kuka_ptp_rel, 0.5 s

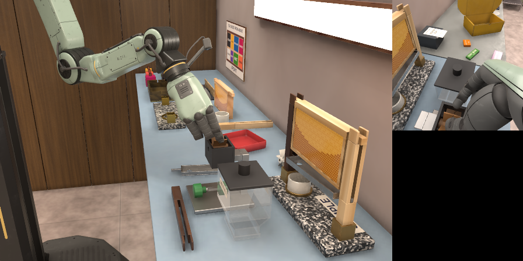R joints 51 17 96 -5 -77 59, 499 -474 999, 49 10 -86, -14 -97 -20, 9, tips 19 36 149, 21 76 150, 8 52 90, -13 48 80. Torso joints 779. Camera 219 -1284 1348, 25 89 -37, 96 -27 -1

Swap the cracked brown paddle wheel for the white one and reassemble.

PTP_REL {A1 -0.88, A2 -0.73, A3 -2.01, A4 -0.60, A5 2.65, A6 1.08}
GRIP(0.4)
SET_thumb({thumb_x -0.3, thumb_y 6.0, thumb_z 0.5})
SET_index({index_x 0.6, index_y -5.1, index_z -0.1})
